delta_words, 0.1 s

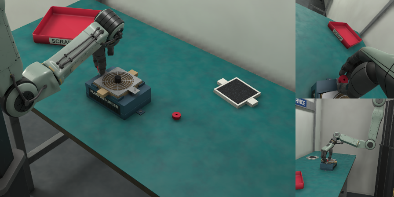R -149 891 1264, 0 100 1, -21 -1 98, 18, tips 19 37 149, 31 74 150, 8 75 150, -13 52 67. Base. Camera 992, 1 63 78, 100 -1 0

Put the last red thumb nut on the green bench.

R right 1 up 1 away 1 tipnear 1 ccw 20 close 15t500513496i499495498m500494497r500499500 B500500500
